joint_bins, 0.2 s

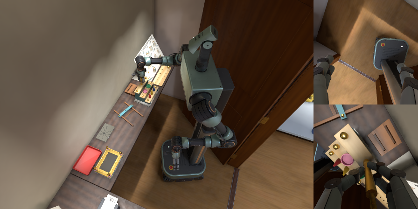R joints -3 39 111 37 -104 75, 399 -397 193, 0 -4 -100, 46 -89 4, 0, tips 0 -9 145, 12 10 146, -12 4 145. L joints -43 8 126 1 -83 97, 186 281 73, 0 9 -100, 3 -100 -9, 126, tips 0 75 145, 12 -74 147, -12 -74 147. Torso joints 929. Base. Camera 370 817 1513, -5 -58 -81, -100 7 1

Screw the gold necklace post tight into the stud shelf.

133 123 124 124 121 210 0 128 128 128 128 128 128 128 128 128 128 128 128 128 128 128 255 128 128 128 128 128 128 128 128 128 128 128 128 128
